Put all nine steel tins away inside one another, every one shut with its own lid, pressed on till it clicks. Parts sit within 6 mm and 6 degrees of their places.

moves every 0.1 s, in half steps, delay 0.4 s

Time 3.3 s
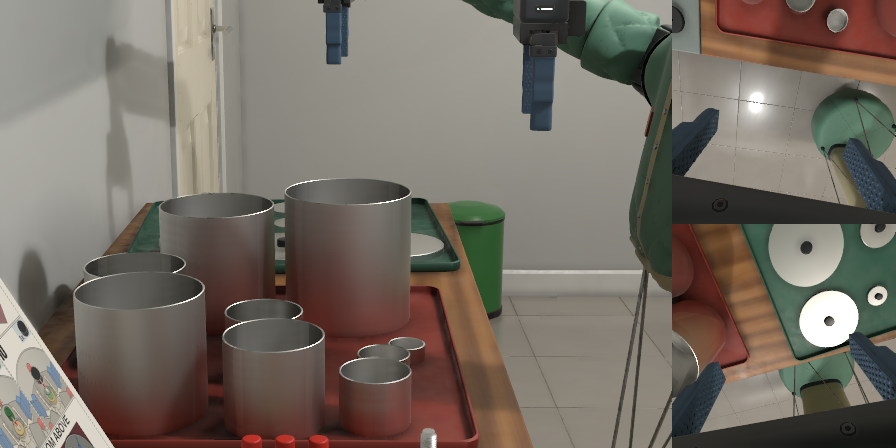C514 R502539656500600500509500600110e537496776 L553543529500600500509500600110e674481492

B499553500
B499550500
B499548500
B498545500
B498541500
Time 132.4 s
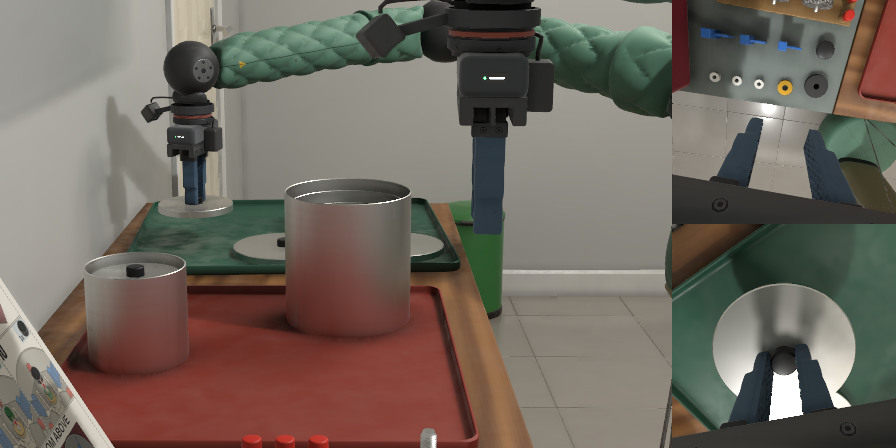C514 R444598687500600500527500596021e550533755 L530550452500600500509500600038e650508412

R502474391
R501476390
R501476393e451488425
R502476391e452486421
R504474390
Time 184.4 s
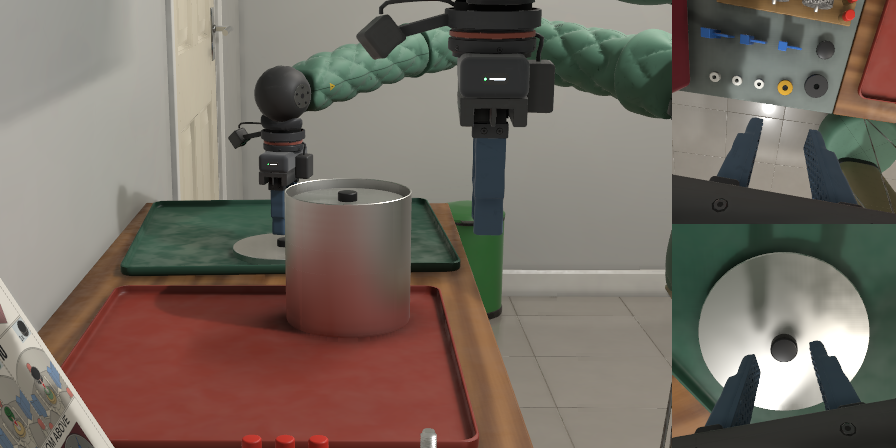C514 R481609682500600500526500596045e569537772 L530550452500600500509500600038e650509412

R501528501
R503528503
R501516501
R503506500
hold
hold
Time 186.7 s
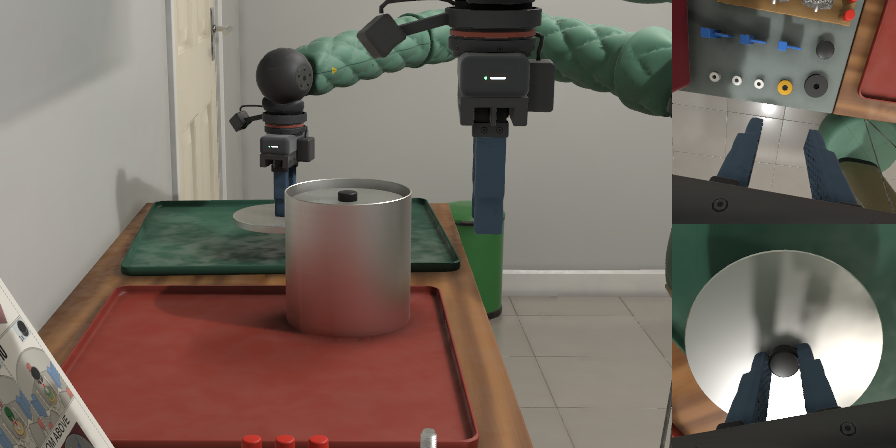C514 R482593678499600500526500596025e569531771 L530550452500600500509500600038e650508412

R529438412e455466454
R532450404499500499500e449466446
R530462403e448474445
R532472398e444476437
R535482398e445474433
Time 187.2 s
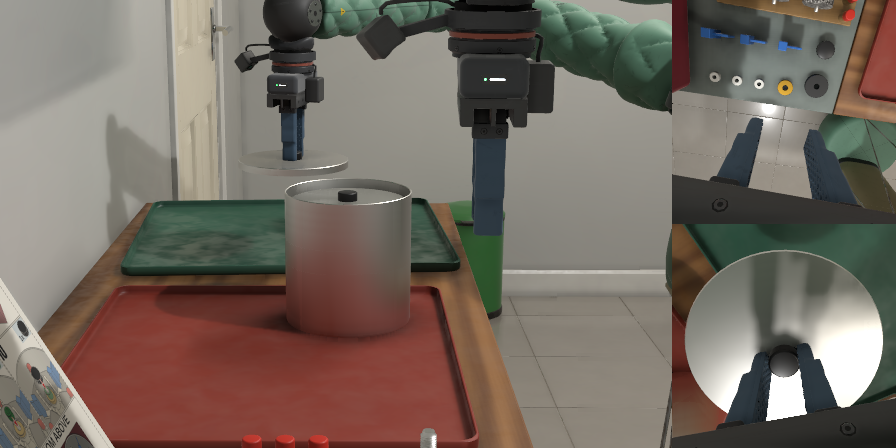C514 R487573662499600500526500596025e561520762 L530550452500600500509500600038e650508412

R535486396
R535486393
R533488394
R535490396e447480418
R533496403e452480418
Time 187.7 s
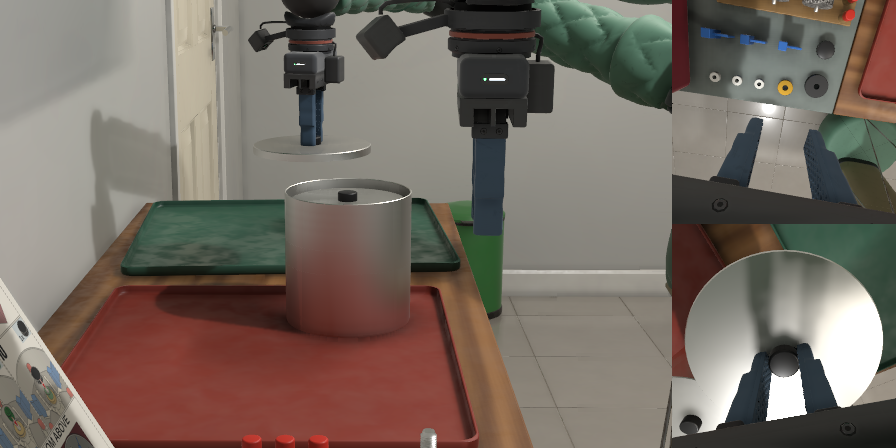C514 R495566635500600500527500596025e548512747 L530550452500600500509500600038e650508412

R530500408e455486421
R522510434
R514516458
R509510483
hold
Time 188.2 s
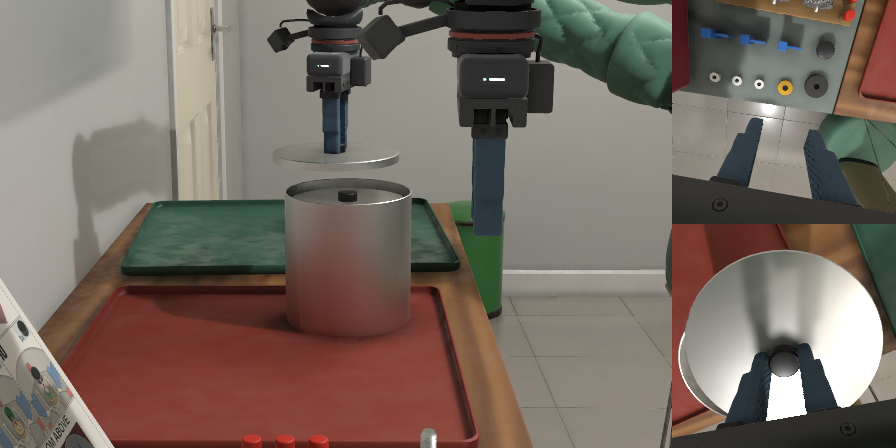C514 R503564607500600500526500596025e536507727 L530550452500600500509500600038e650508412

R503496503
hold
R503500500
R503508503499500501500
R504518504497500503500
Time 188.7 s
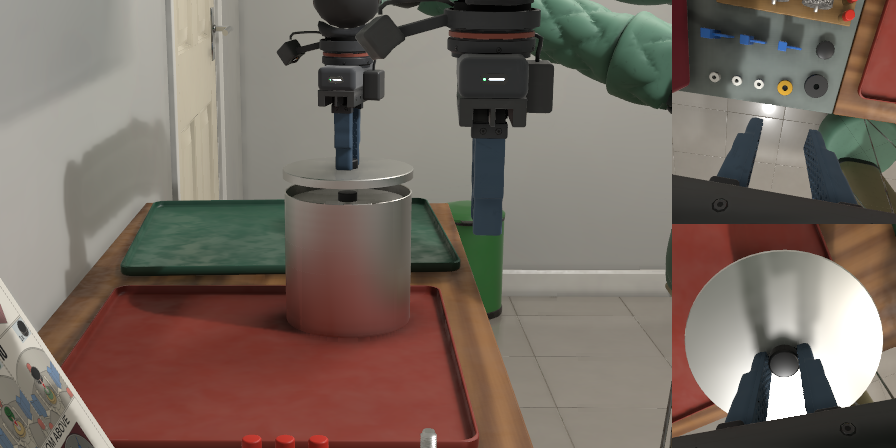C514 R506567599500600500527500596025e533507722 L530550452500600500509500600038e650508412

R503518506497500503500
R503514503
R501508499
hold
R500498497
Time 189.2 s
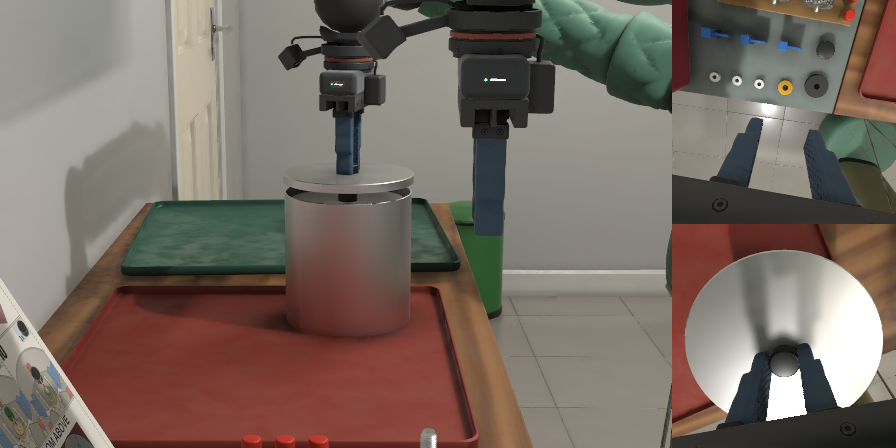C514 R506570599499600498526502596025e533509723 L530550452500600500509500600038e650508412

R500498497
R501500499
R501502499
R501504499500500500500
R501504499503500500500
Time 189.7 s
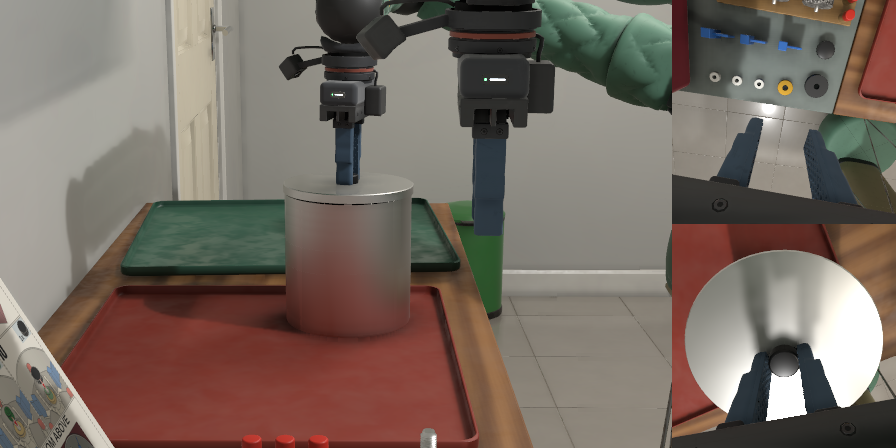C514 R506572598499600498527502596025e532510723 L530550452500600500509500600038e650508412

R503508500503500500500
R503516500
R503524500
R503534500e490518493
R501536499
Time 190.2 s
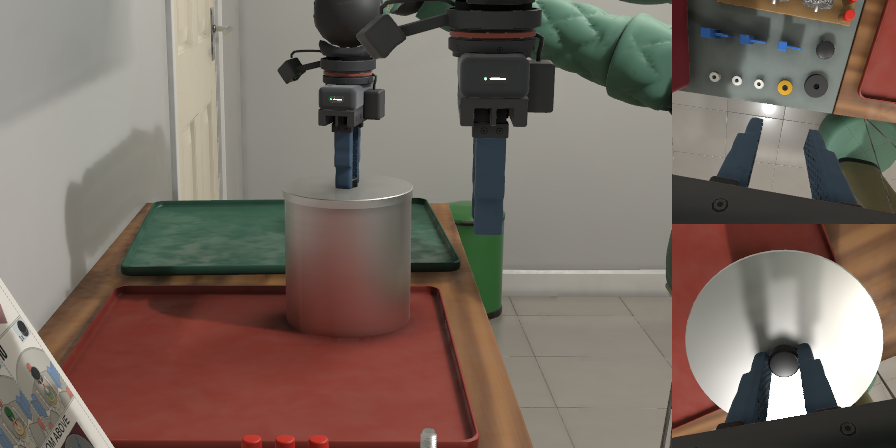C514 R505573598499600501527499596025e531510721 L530550452500600500509500600038e650508412

hold
hold
hold
R501516499
R501502499499500499525
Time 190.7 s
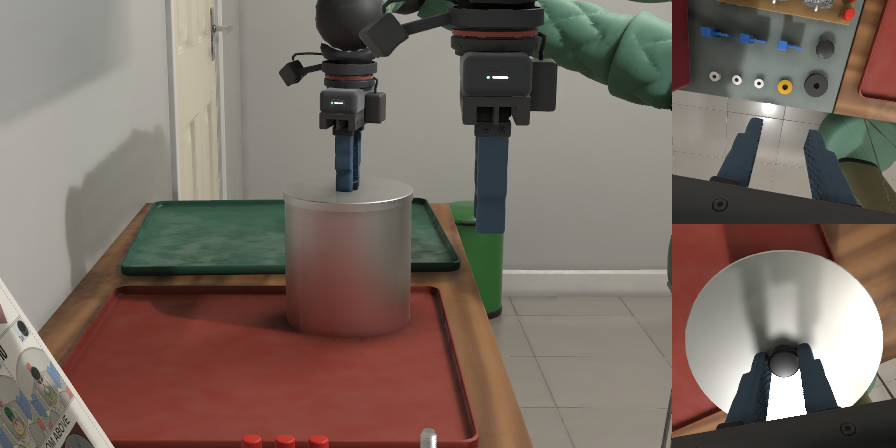C514 R506574598499600501527499596025e531510721 L531550452500600500509500600038e649508412

R501498499
hold
hold
R507494501
R506474500
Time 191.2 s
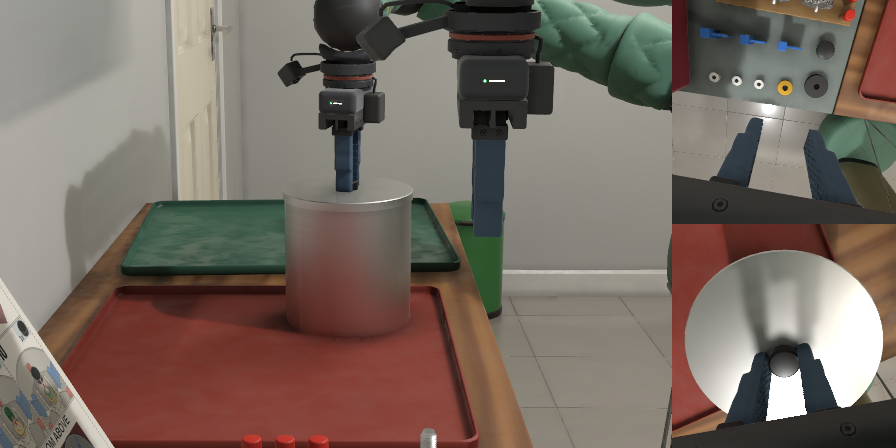C514 R505574598500600501527499596031e531511721 L530550452500600500509500600038e649508412

R503450503
R506430514e513470504
R510424530e523466517
R518436555e534476543
R525464579
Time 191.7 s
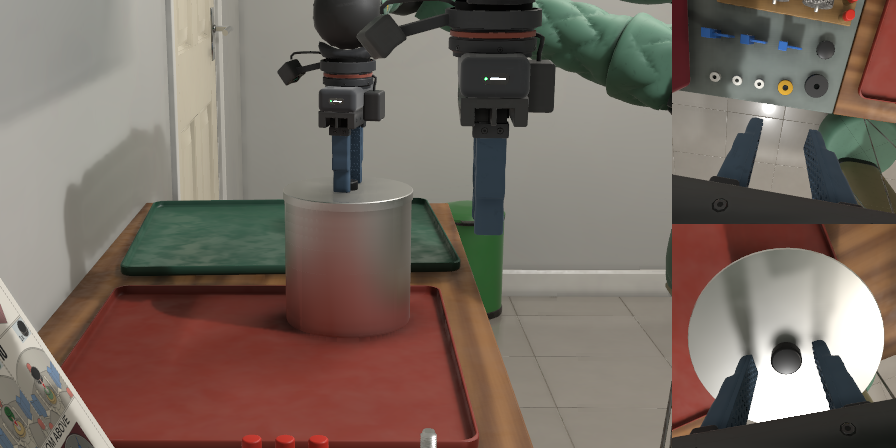C514 R505570598500600500527500596050e532508721 L530550452500600500509500600038e650508412

R529484598
R529494601e550520582
R529498595e553516577
R528498585e551514565
R524498569e542516554
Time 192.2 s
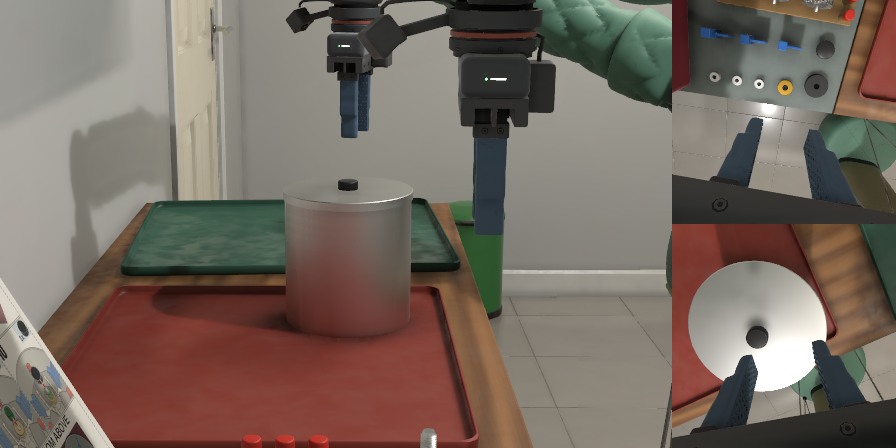C514 R510556614500600500527500596050e543504736 L530550452500600500509500600038e650508412

R517498551e528516537
R510498527e513506516
hold
R501498501
hold
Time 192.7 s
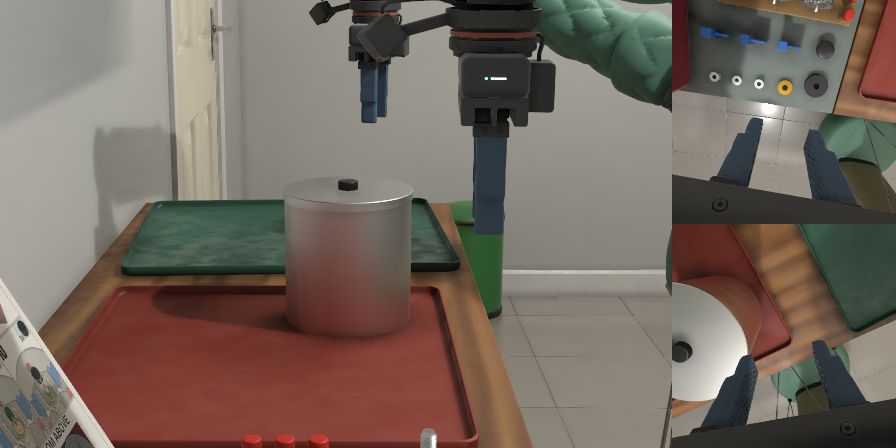C514 R516556633500600500527500596050e556508753 L530550452500600500509500600038e650508412

hold
hold
hold
hold
hold
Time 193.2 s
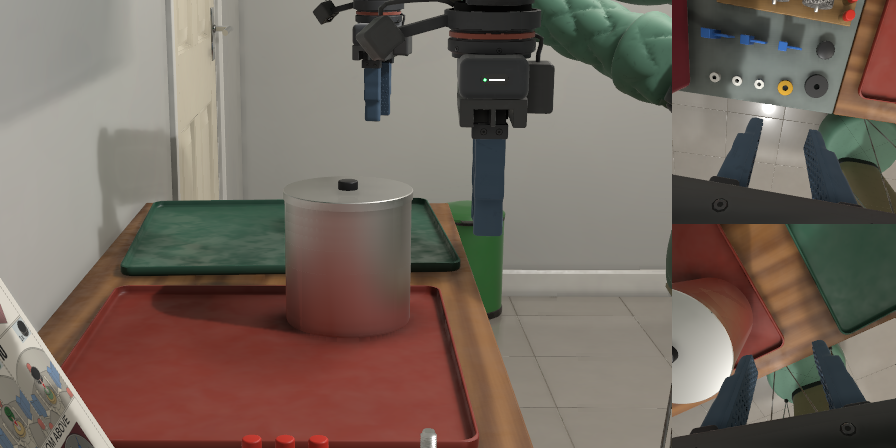C514 R516556635500600500527500596050e557508754 L530550452500600500509500600038e650508412

hold
hold
hold
hold
hold
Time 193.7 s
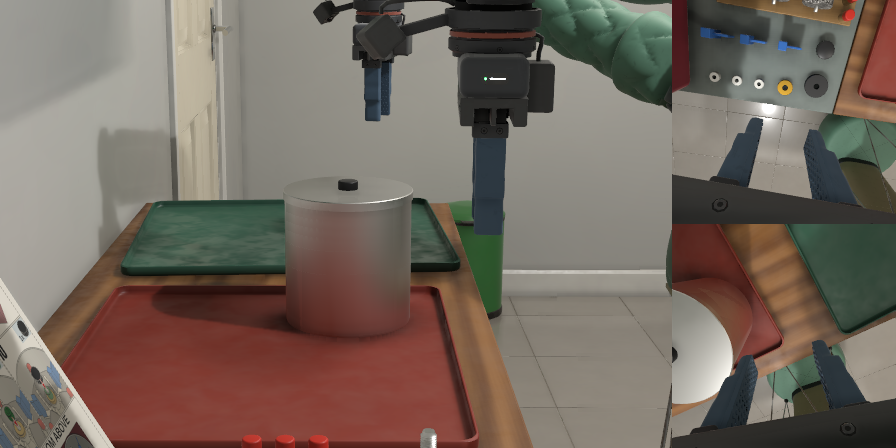C514 R516556635500600500527500596050e557508754 L530550452500600500509500600038e650508412

hold
hold
hold
hold
hold
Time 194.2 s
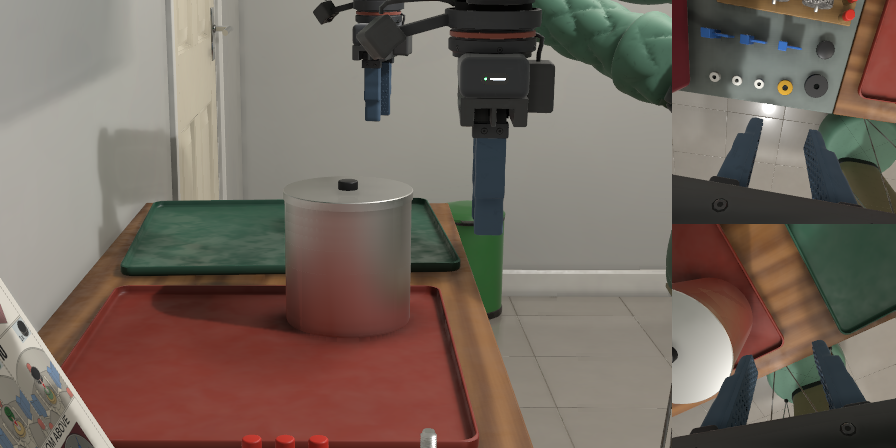C514 R516556635500600500527500596050e557508754 L530550452500600500509500600038e650508412

done
